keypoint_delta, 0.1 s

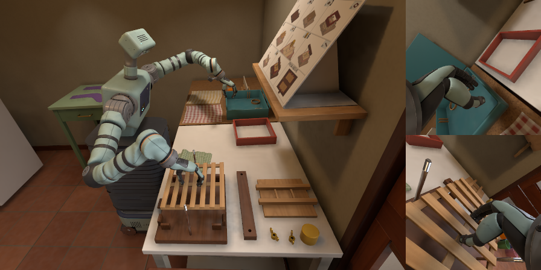R -88 541 532, 1 100 0, 100 -1 -6, 42, tips 13 12 105, 18 66 105, 3 66 105. L 115 513 1181, 0 100 0, -98 0 21, 26, tips 13 -20 105, 18 -58 105, 4 -59 106. Base. Camera 1455, -4 55 84, 100 8 0

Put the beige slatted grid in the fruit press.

R486525500514499499484500501t501522495i500486497m500490498 L500501500496499501505500500t500500500i500500500m500500500 B500500500
